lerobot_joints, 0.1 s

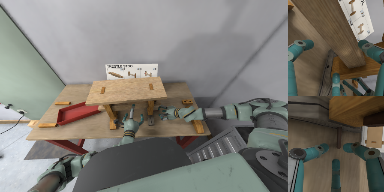R joints 55 64 -99 119 17 -38 132, 460 -232 45, 60 38 -70, 77 -51 39, 34, tips 0 -25 146, 22 13 146, -22 12 146. L joints 27 20 -84 120 -17 -91 -78, 447 -28 127, 94 -27 -21, 20 -6 98, 97, tips 0 57 147, 49 -28 147, -49 -28 147. Torso joints 435. Base. Camera 101 -19 669, 65 -14 -74, -22 -98 0
{"right_j1.pos": 55.0, "right_j2.pos": 63.9, "right_j3.pos": -99.0, "right_j4.pos": 119.2, "right_j5.pos": 17.1, "right_j6.pos": -37.5, "right_j7.pos": 132.4, "right_grip.pos": 24, "right_thumb_x.pos": 0.0, "right_thumb_y.pos": -24.9, "right_thumb_z.pos": 146.4, "right_index_x.pos": 21.5, "right_index_y.pos": 12.5, "right_index_z.pos": 146.4, "right_middle_x.pos": -21.5, "right_middle_y.pos": 12.3, "right_middle_z.pos": 146.3, "left_j1.pos": 27.4, "left_j2.pos": 20.2, "left_j3.pos": -83.6, "left_j4.pos": 119.9, "left_j5.pos": -17.5, "left_j6.pos": -91.4, "left_j7.pos": -77.7, "left_grip.pos": 68, "left_thumb_x.pos": 0.0, "left_thumb_y.pos": 56.5, "left_thumb_z.pos": 146.9, "left_index_x.pos": 49.1, "left_index_y.pos": -28.2, "left_index_z.pos": 146.6, "left_middle_x.pos": -49.1, "left_middle_y.pos": -28.2, "left_middle_z.pos": 146.8, "t1.pos": 435.2, "forward.pos": 0.0, "left.pos": 0.0, "turn_left.pos": 0.0}

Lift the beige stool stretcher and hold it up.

{"right_j1.pos": 57.5, "right_j2.pos": 63.4, "right_j3.pos": -101.3, "right_j4.pos": 123.0, "right_j5.pos": 22.5, "right_j6.pos": -44.7, "right_j7.pos": 130.8, "right_grip.pos": 27, "right_thumb_x.pos": 0.0, "right_thumb_y.pos": -26.8, "right_thumb_z.pos": 146.3, "right_index_x.pos": 23.7, "right_index_y.pos": 13.1, "right_index_z.pos": 146.4, "right_middle_x.pos": -23.6, "right_middle_y.pos": 13.7, "right_middle_z.pos": 146.3, "left_j1.pos": 30.4, "left_j2.pos": 19.7, "left_j3.pos": -82.3, "left_j4.pos": 116.5, "left_j5.pos": -15.4, "left_j6.pos": -88.3, "left_j7.pos": -77.7, "left_grip.pos": 67, "left_thumb_x.pos": 0.0, "left_thumb_y.pos": 55.6, "left_thumb_z.pos": 146.9, "left_index_x.pos": 47.6, "left_index_y.pos": -27.9, "left_index_z.pos": 146.7, "left_middle_x.pos": -48.1, "left_middle_y.pos": -28.1, "left_middle_z.pos": 146.8, "t1.pos": 435.1, "forward.pos": -0.1, "left.pos": -0.2, "turn_left.pos": 0.0}
